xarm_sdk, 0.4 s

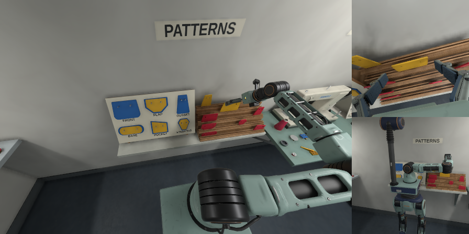R 515 -383 249, 60 0 -80, 0 -100 0, 138. Base. Head -10 48. Camera -2 121 772, 66 -12 -74, -18 -98 0
arm.set_servo_cartesian([515.4, -382.9, 249.3, -179.7, -36.9, -0.2])
arm.set_gripper_position(850)
base.move(0.0, 0.0, 0.0)
head.move(-10.1, 47.9)

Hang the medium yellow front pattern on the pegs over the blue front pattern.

arm.set_servo_cartesian([527.2, -383.8, 236.0, -180.0, -37.3, -0.2])
base.move(0.1, 0.0, 0.0)
